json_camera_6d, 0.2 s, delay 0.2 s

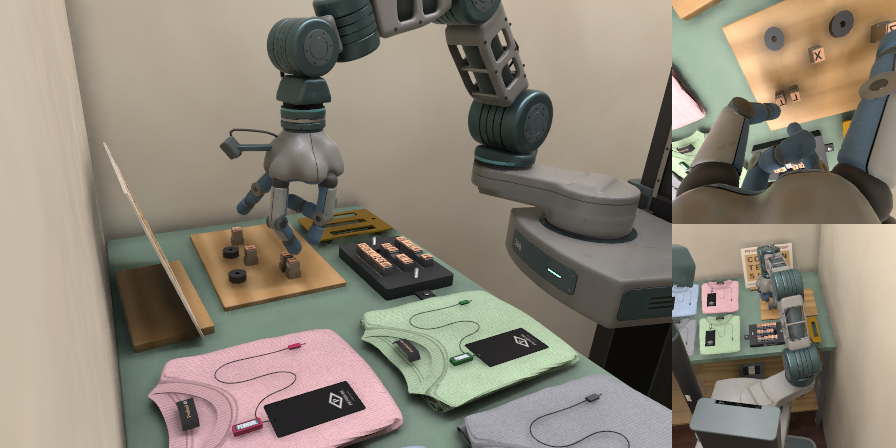R -46 21 709, -2 93 37, 61 -28 74, 20, tips 0 -20 158, 126 0 136, 0 20 158, 23 0 98. Base. Camera 353, 2 -93 -37
{"arm": {"position": [-0.046, 0.021, 0.709], "rotation": [-0.792, -0.238, 0.562, 0.610, -0.282, 0.741], "gripper": 0.020, "thumb": [0.000, -0.020, 0.158], "index": [0.126, 0.000, 0.136], "middle": [0.000, 0.020, 0.158], "ring": [0.023, 0.000, 0.098]}, "base": [0.000, 0.000, 0.000]}

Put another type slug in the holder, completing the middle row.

{"arm": {"position": [-0.050, 0.022, 0.708], "rotation": [-0.723, -0.266, 0.637, 0.691, -0.255, 0.677], "gripper": 0.020, "thumb": [0.000, -0.020, 0.158], "index": [0.126, 0.000, 0.136], "middle": [0.000, 0.020, 0.158], "ring": [0.023, 0.000, 0.098]}, "base": [0.000, 0.000, 0.000]}
